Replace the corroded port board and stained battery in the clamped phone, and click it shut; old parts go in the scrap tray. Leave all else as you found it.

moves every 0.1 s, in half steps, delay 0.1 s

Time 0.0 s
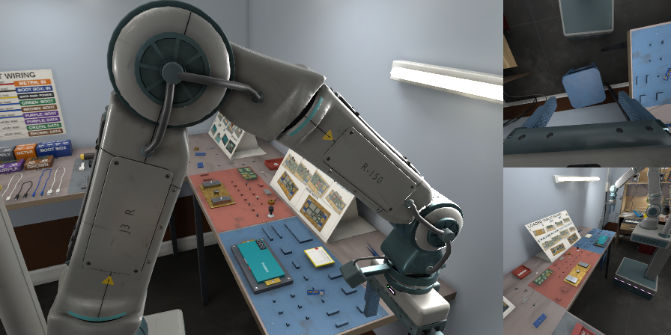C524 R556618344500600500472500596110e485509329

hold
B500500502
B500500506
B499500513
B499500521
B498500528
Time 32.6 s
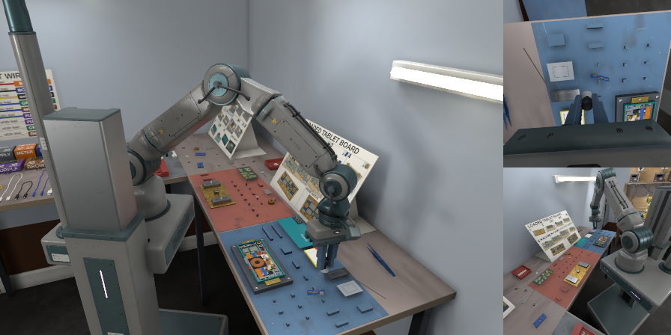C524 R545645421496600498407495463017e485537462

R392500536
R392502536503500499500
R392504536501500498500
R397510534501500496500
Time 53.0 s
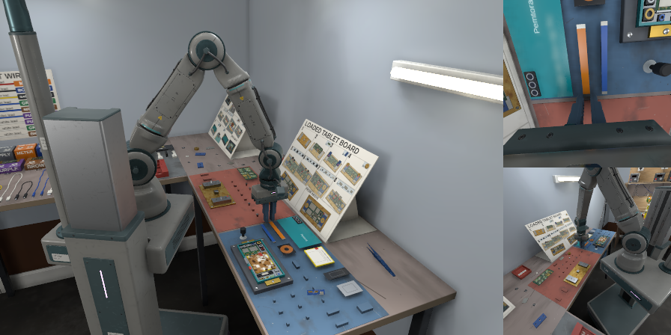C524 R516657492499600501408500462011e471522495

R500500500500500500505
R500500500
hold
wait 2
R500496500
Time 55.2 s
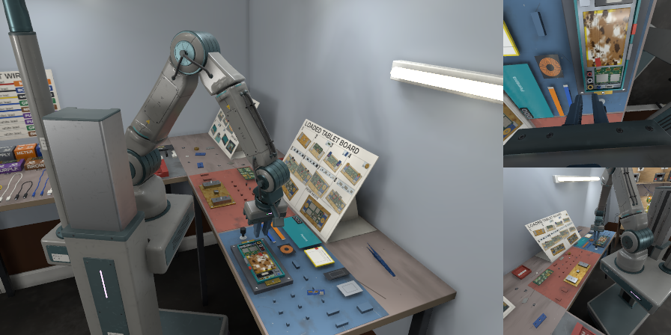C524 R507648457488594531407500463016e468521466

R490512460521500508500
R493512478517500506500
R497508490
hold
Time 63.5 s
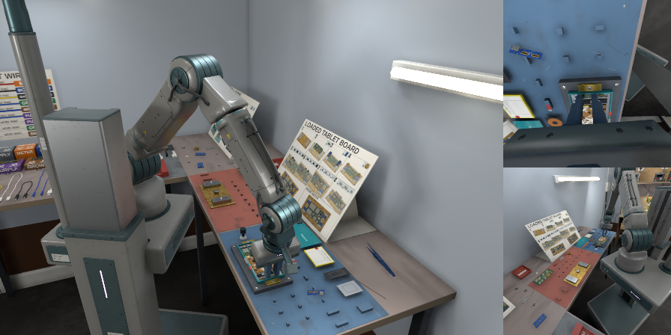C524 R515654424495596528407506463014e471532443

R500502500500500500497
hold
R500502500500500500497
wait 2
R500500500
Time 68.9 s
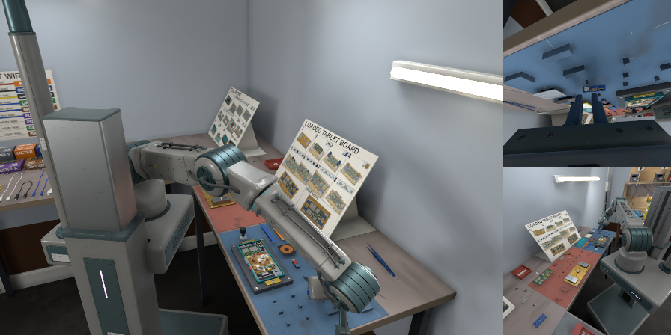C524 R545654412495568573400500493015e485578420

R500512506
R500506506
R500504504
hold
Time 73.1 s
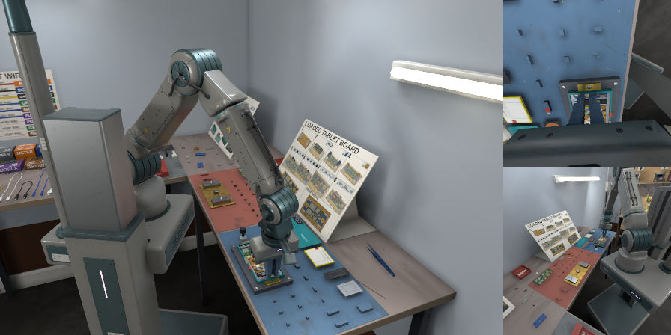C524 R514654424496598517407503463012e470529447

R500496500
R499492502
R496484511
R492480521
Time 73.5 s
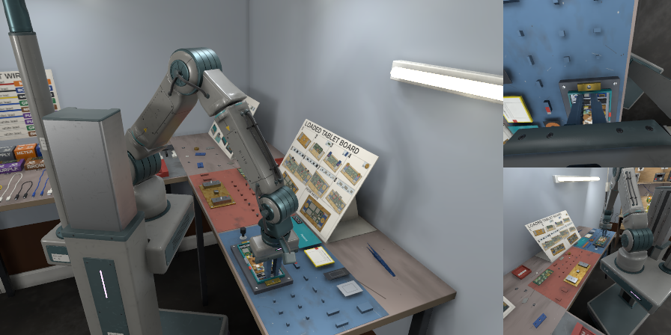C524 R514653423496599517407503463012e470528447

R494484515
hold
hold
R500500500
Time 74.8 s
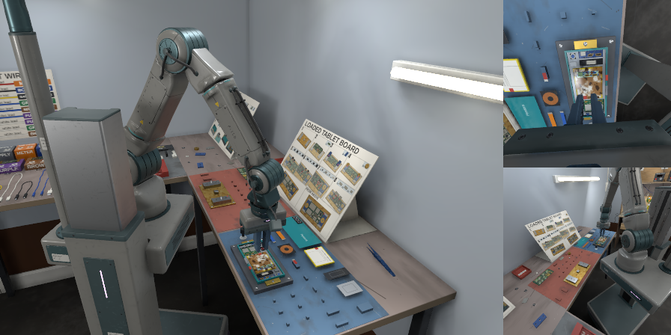C524 R506645443498599512407502463015e459516463

R463500591492500499500
R465500587494500500500
R468500580494500500500
R472500568494500498500
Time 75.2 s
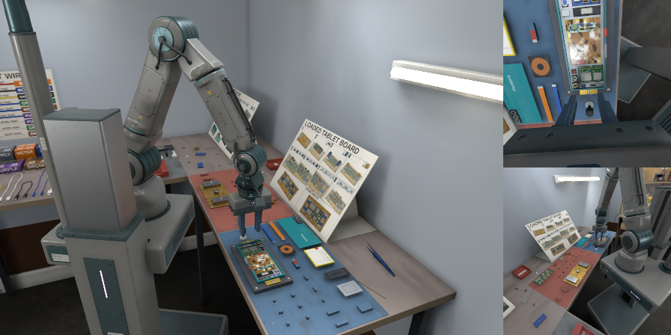C524 R499645460498600506407501463036e454512472

R478500554494500498500
R484500537494502500500
R491500522494500500500
R496500511
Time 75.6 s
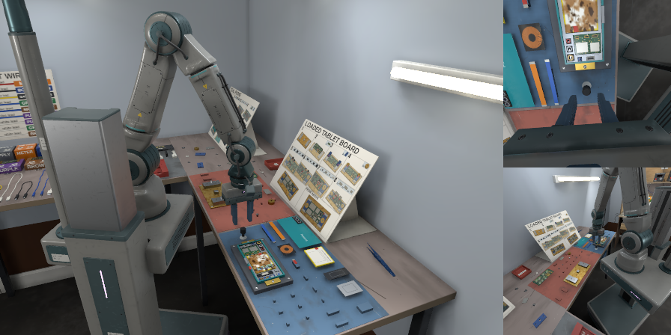C524 R494645472500600502407500463036e450510479

R499500504500500500500
hold
hold
R504522491
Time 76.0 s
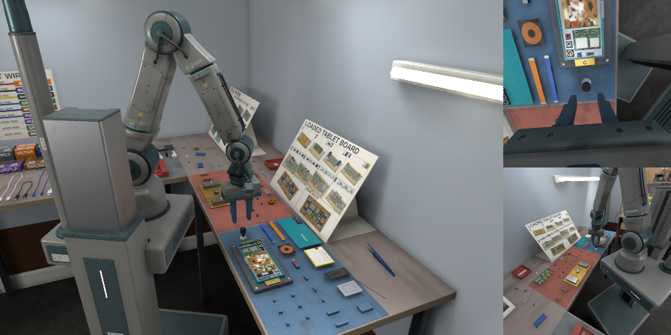C524 R494645473500600500407500463036e449510480

R509546482
R508556484
R503550493
R498530499
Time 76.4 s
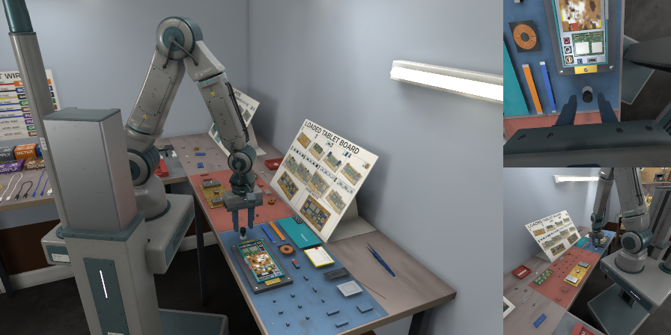C524 R495652471500600500407500463036e458514478

hold
hold
R500500500500500500464
R500500500
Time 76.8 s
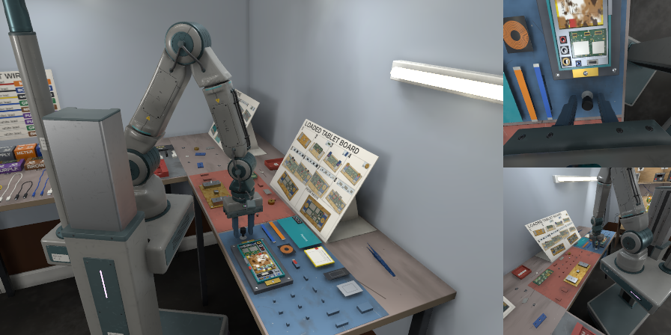C524 R495656471500600500407500463036e462516477

hold
hold
hold
hold
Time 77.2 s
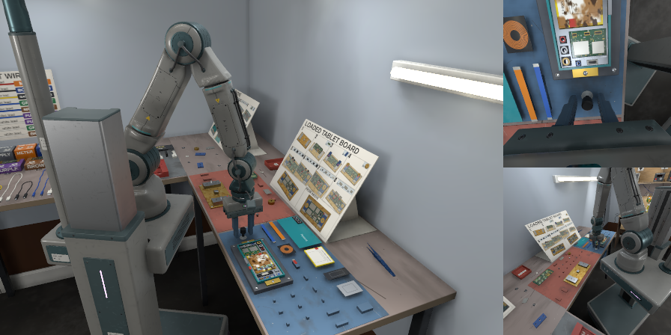C524 R495656471500600500407500463024e462516477

hold
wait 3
R503476493
R507452481
R515446454
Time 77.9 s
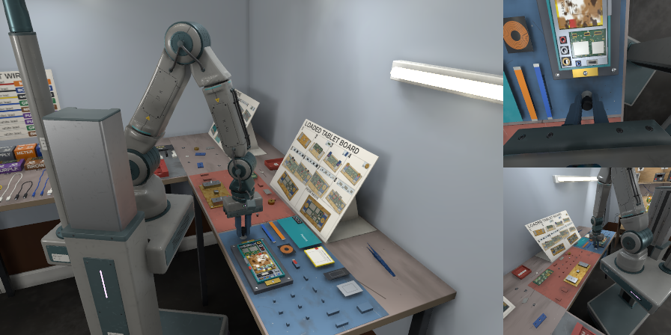C524 R495655470500600500407500463017e460515477

R525456428
R533472412
R534488406
R534504406e533520463
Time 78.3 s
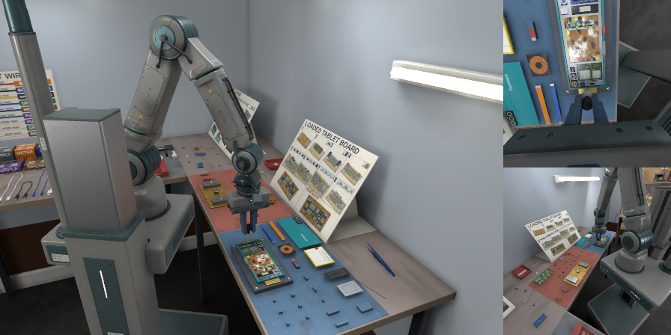C524 R500645457500600501407500463017e455512472

R534514410
R525524435
R513530460
R506524483
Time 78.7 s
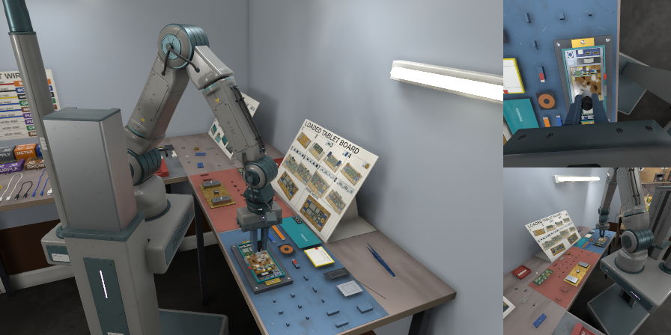C524 R507649438499600501407500463017e464519463

R501514496
R500508500
R499508502
hold
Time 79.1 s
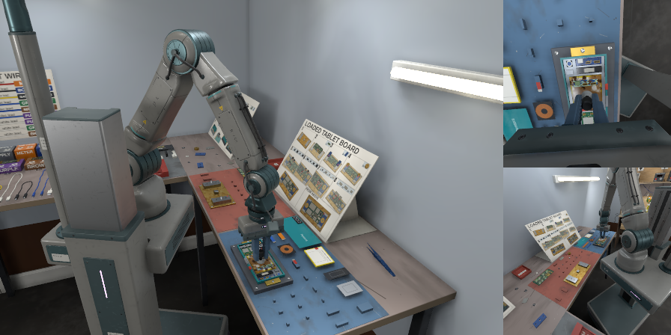C524 R508651437500600500407500463017e465520462

hold
R500502500
R500498500
R500494500
R499490502
R499488502
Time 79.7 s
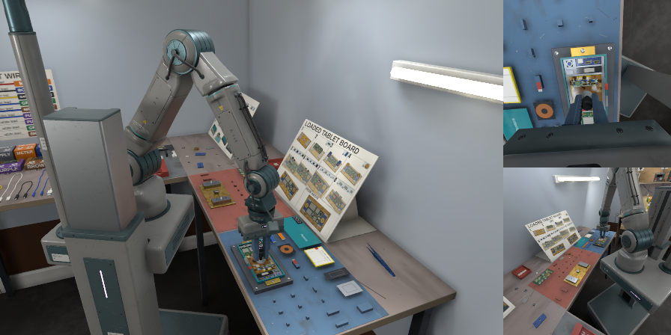C524 R508651437500600500407500463017e465519462

R502486501
R509478505
R513474511
R510482508
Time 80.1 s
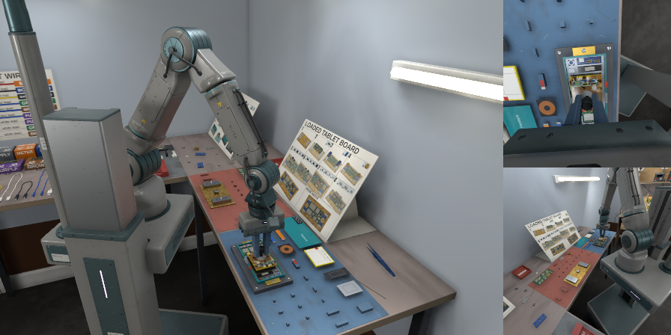C524 R508648437500600500407500463017e463518463

R503494503
hold
hold
hold
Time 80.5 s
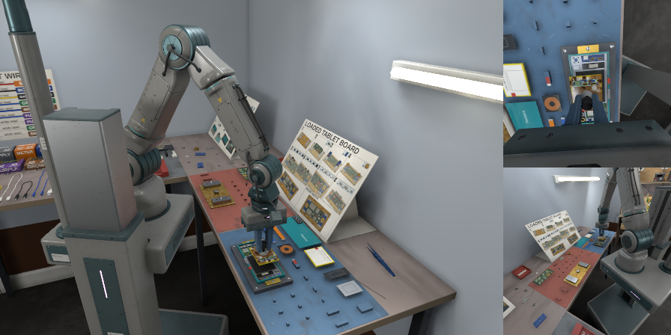C524 R510645438500600500407500463017e462517465

R496486522
R492474550
R487476580500502500500
R484488599500506500500
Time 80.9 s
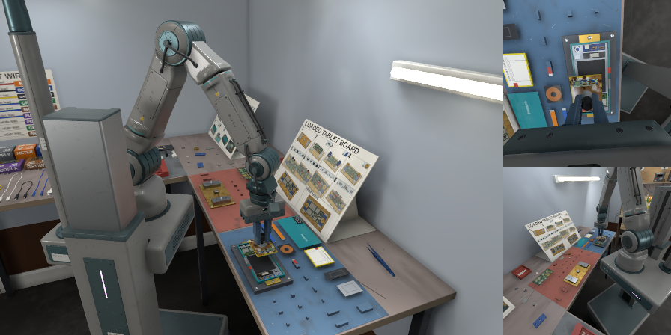C524 R508642445500600500407500463017e459515468

R485496608500516500500
R483500611500524500500
R482500611500528500500
R482500611502528501500
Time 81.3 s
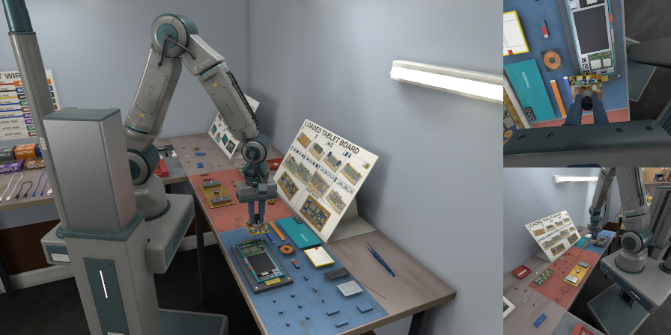C524 R504641468500600500403500476017e454512478

R482500609502528501500
R484500609500528500500
R483498611500528500500
R482498611502528501500
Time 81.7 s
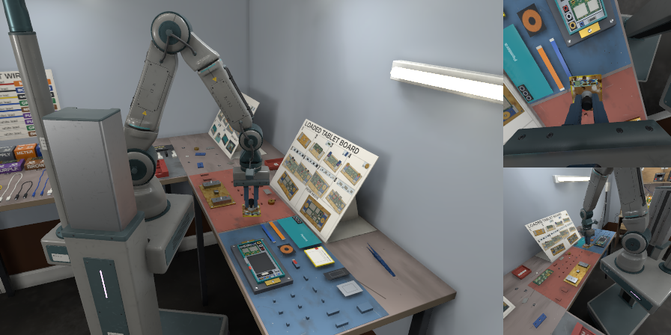C524 R500641492500600500400500496017e450510488

R482500609502528501500
R484500609502528501500
R483500611500528500500
R483500611500528500500
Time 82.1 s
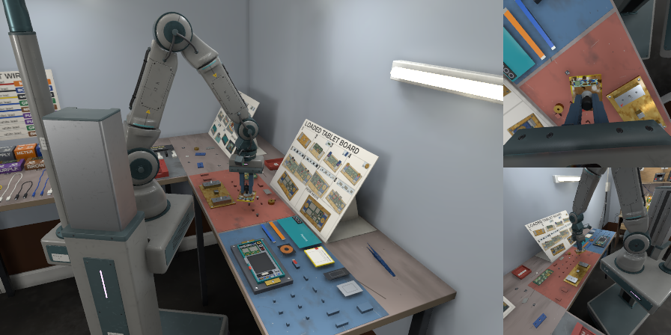C524 R496641518500600500402500519017e448511500

R483500611502528501500
R482500609502528501500
R482498609500528500500
R482498609500528500500
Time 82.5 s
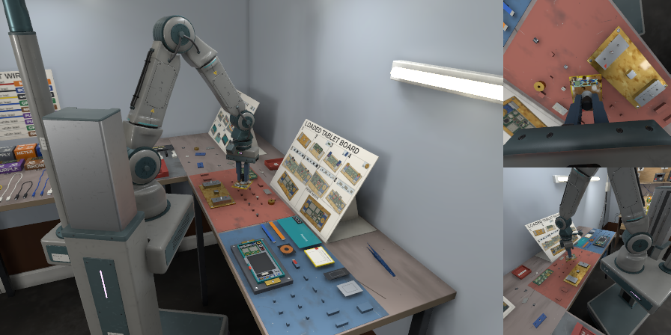C524 R492641539500600500407500537017e447513508

R484500609500528500500
R488500611503528499500
R499500611503528499500
R515500608500528500500
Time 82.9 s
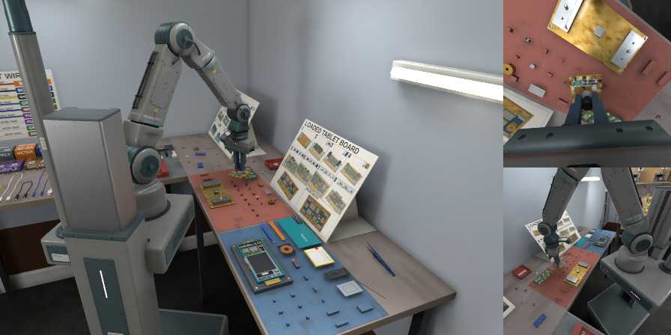C524 R489641563500600500417500555017e445517521

R539500600500528500500
R560500591502528501500
R577498579502528501500
R587498569501528498500
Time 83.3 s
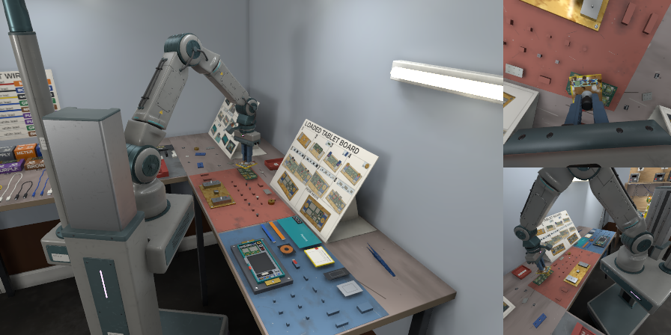C524 R498641583500600500430500571017e448526534

R591500565501528498500
R591500565501528498500
R592500563503528499500
R588502561503528499500
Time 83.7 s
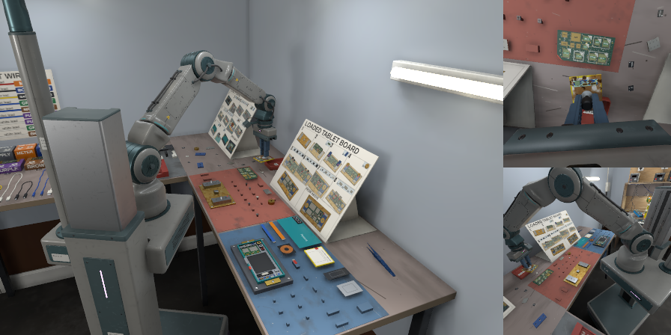C524 R517641598500600500447500585017e457540544

R574504552500528500500
R560506544500526500500
R542508531501518498500
R523510517
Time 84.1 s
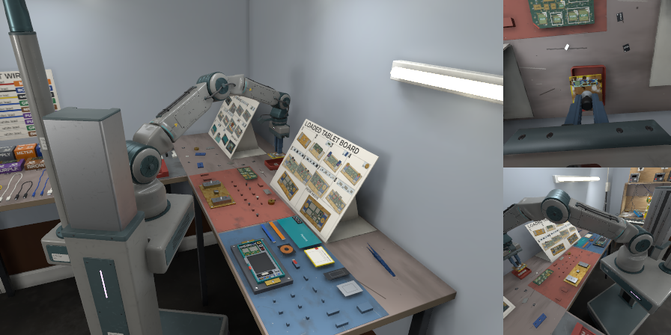C524 R532643609500600500465500594017e469561552

R511508506
hold
hold
hold
hold
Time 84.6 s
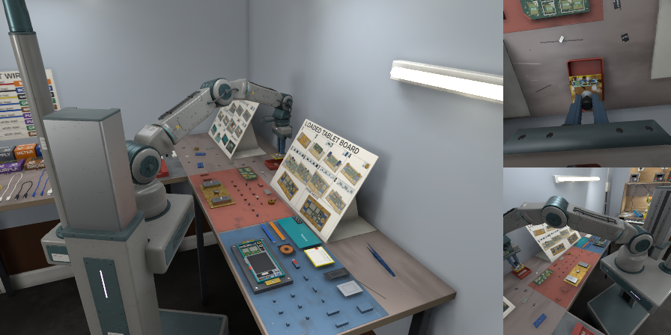C524 R534644610500600500466500594017e470563552

R488516498
R479534494
R482544497
R494544498502502501500
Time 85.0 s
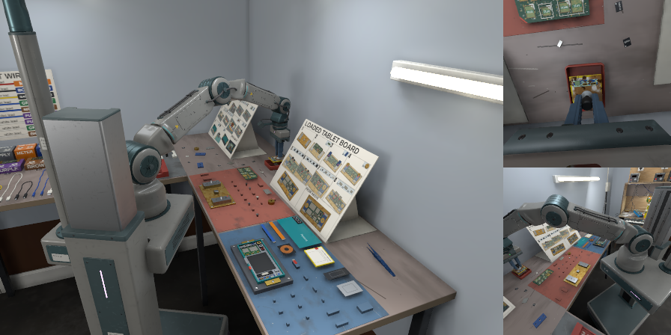C524 R531648609500600500466500594017e469562553

R500534500
R503516499
R501504498510500502500
R501502498521500506500
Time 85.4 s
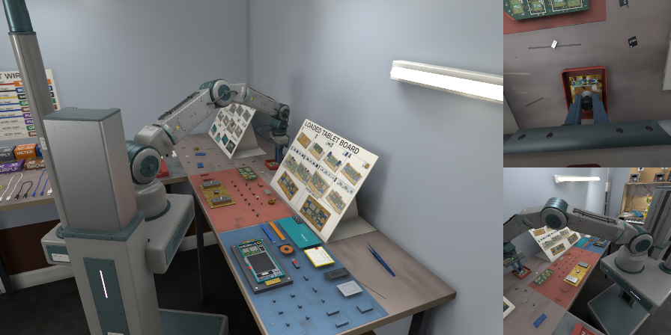C524 R530654609500600502466498594017e469564553

R501500496527500508500
R501504496526500510500
R501508498517500506500
R501512498
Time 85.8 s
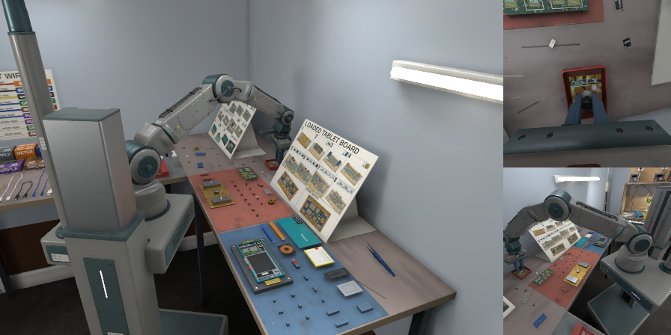C524 R531654609494598520467479592017e473558547

hold
hold
R498502499
R499488502497500501500
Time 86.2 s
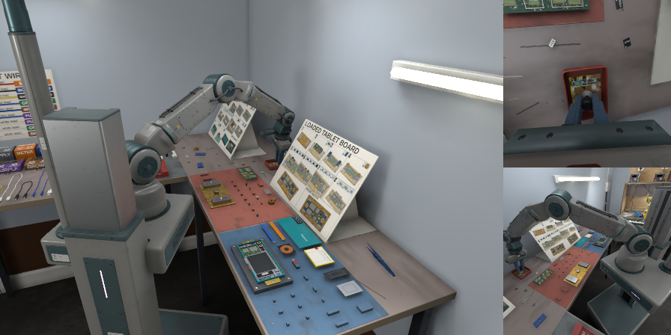C524 R531654608494598521467478592017e474558546

R499466502484500496500
R499450504474500490500
R497464503479500492500
R500488500491500496500
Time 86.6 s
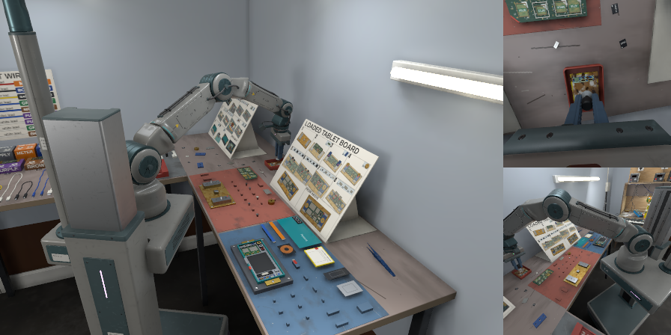C524 R530647609498600508466492594017e469558550

R503498497
hold
hold
hold
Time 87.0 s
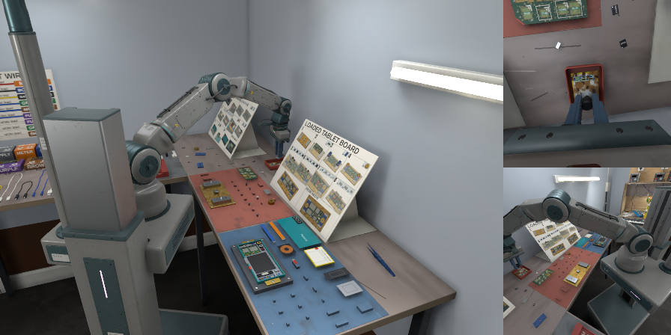C524 R531647609498600507467493594017e469558550

R483486487
R463472473
R437472457500498500500
R421488444499494502500
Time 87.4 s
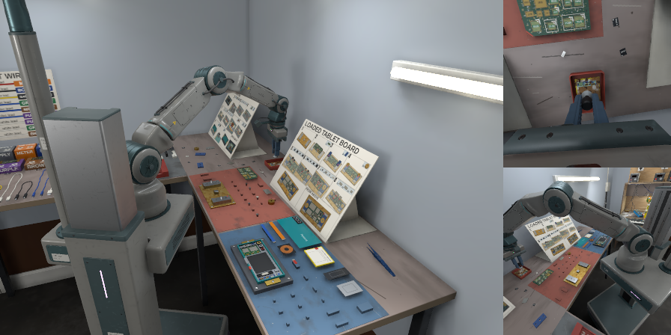C524 R526643605498600508466492594017e466552548

R411496436500486500500
R410498434498476499500
R410500434498472499500
R412502434498472499500
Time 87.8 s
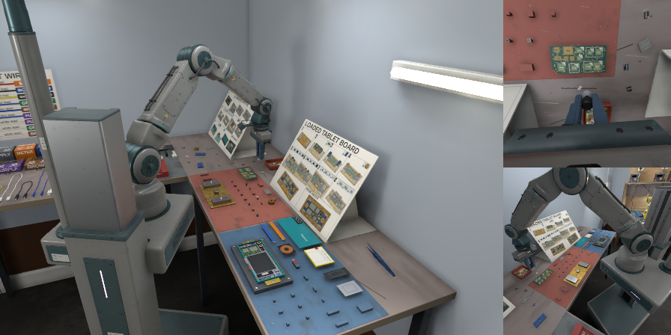C524 R507642591498600507455493589017e456535540

R420500425498474499500
R435498413498474499500
R464500403497472501500
R493500395497472501500
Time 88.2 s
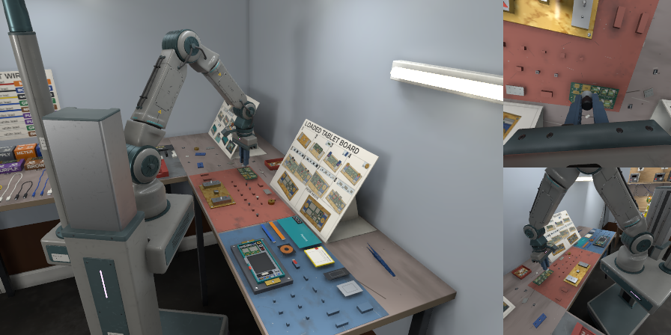C524 R492642574498600506438494578017e448522529

R521500395498472499500
R537500396498474499500
R545500399498474499500
R549502399498472499500
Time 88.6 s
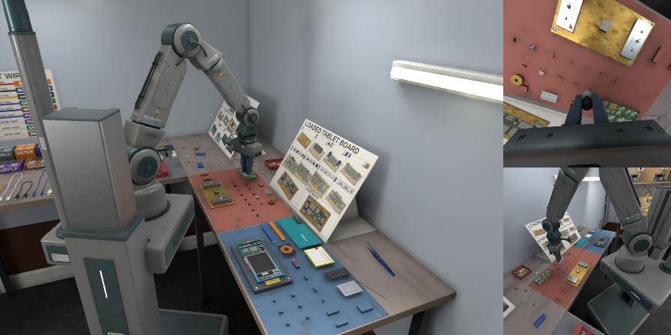C524 R497642552497600505423495564017e450517518

R549500399499472497500
R547500400499474497500
R547500400498474499500
R547500400498472499500
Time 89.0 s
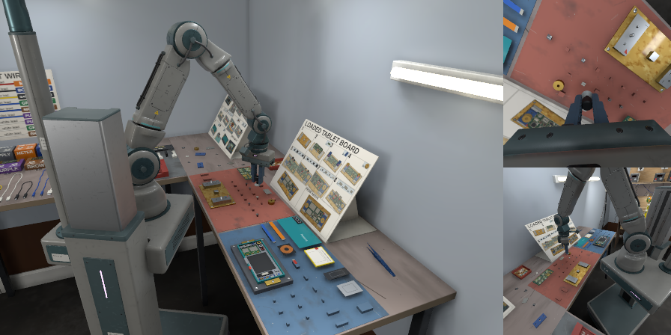C524 R507642531498600504412496547017e456516508

R549500399498472499500
R548500401499474497500
R547500400499474497500
R547500400499472497500
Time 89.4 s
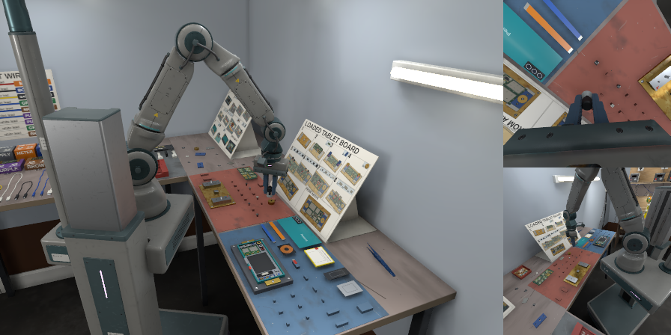C524 R518642510498600503404497528017e462517498

R548500401498472499500
R547500398498472499500
R547500400499472497500
R547500400499474497500
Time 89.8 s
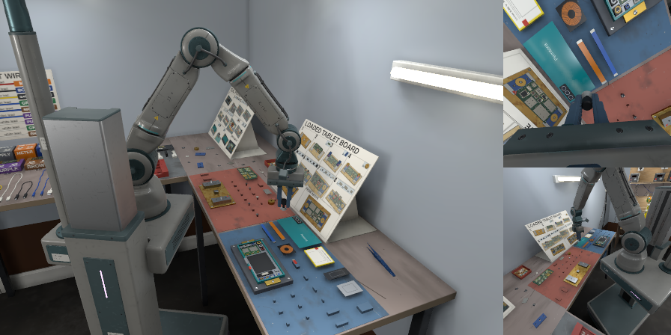C524 R529642488498600502400498508017e468519488

R548500401499474497500
R548500401498472499500
R546502402498472499500
R544506406499474497500
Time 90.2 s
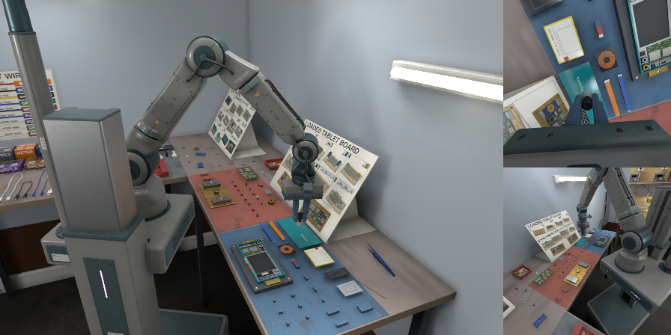C524 R539642467499600501401499487017e474524477

R537514420501474498500
R530522439501474498500
R519524462499482497500
R509522482
